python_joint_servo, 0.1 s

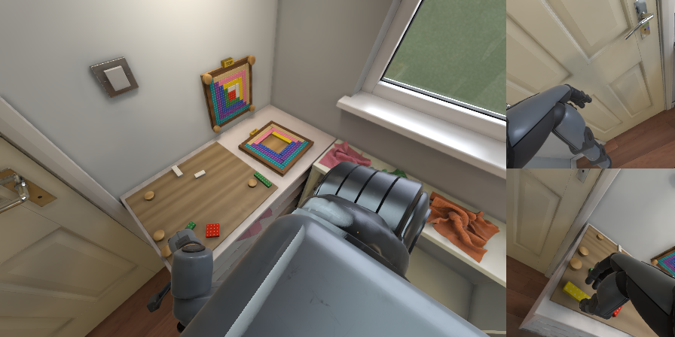R joints -20 13 -56 127 -40 -86 58, 341 -53 55, 0 -1 -100, 98 -22 0, 29, tips 17 24 124, 26 69 124, 6 70 125, -13 40 66. L joints 1 45 24 119 49 -90 5, 495 472 236, 0 0 -100, -100 0 0, 96, tips 17 13 122, 29 -106 123, 6 -107 125, -18 -107 121. Torso joints 690. Base. Head -50 51. Camera 99 -58 639, 40 -49 -78, -77 -64 0
right.servo_j([-0.346, 0.225, -0.976, 2.220, -0.702, -1.501, 1.004])
right.gripper.move(0.029)
right.move_thumb(0.017, 0.024, 0.124)
right.move_index(0.026, 0.069, 0.124)
right.move_middle(0.006, 0.070, 0.125)
right.move_ring(-0.013, 0.040, 0.066)
left.servo_j([0.012, 0.788, 0.412, 2.069, 0.862, -1.567, 0.093])
left.gripper.move(0.096)
left.move_thumb(0.017, 0.013, 0.122)
left.move_index(0.029, -0.106, 0.123)
left.move_middle(0.006, -0.107, 0.125)
left.move_ring(-0.018, -0.107, 0.121)
torso.move(0.690)
base.move(0.000, 0.000, 0.000)
head.move(-0.878, 0.888)

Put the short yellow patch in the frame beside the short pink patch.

right.servo_j([-0.351, 0.233, -0.970, 2.209, -0.699, -1.483, 1.014])
right.gripper.move(0.028)
right.move_index(0.025, 0.069, 0.124)
head.move(-0.876, 0.888)
